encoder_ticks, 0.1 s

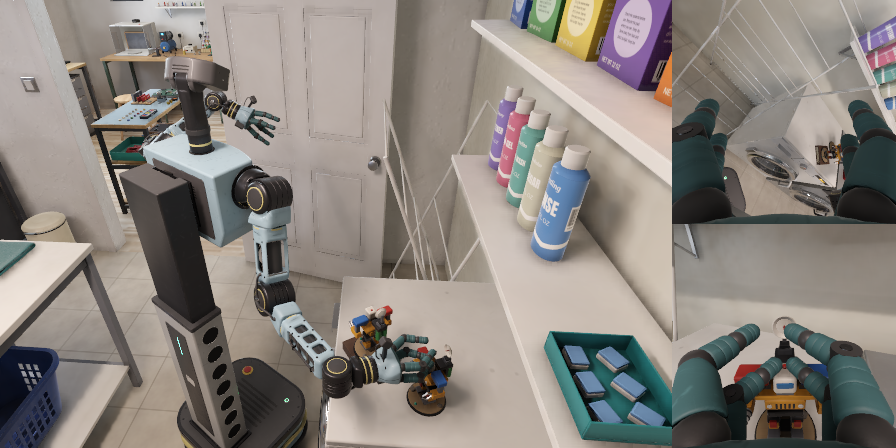R joints -15 8 107 83 98 -72 5, 83 -716 167, 82 -57 -3, -57 -82 0, 21, tips 19 -29 131, 19 8 131, -19 10 131, -19 -9 131. L joints 31 64 -5 131 -81 65 -46, 443 149 413, 45 -75 -49, -31 -65 70, 112, tips 19 66 131, 19 -66 131, -19 -66 131, -19 66 131. Torso joints 798. Base. Camera -555 -969 958, 65 53 -54, 63 -78 -1
1882,2134,3267,2991,3168,1231,2107,21,19,-29,131,19,8,131,-19,10,131,-19,-9,131,2396,2775,1990,3533,1129,2790,1526,112,19,66,131,19,-66,131,-19,-66,131,-19,66,131,798,0,0,2048

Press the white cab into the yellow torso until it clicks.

1886,2137,3266,2966,3168,1230,2085,21,19,-30,131,19,9,132,-19,10,131,-19,-10,131,2403,2773,1984,3533,1126,2791,1529,112,19,66,131,19,-66,132,-19,-66,131,-19,66,131,798,0,0,2048
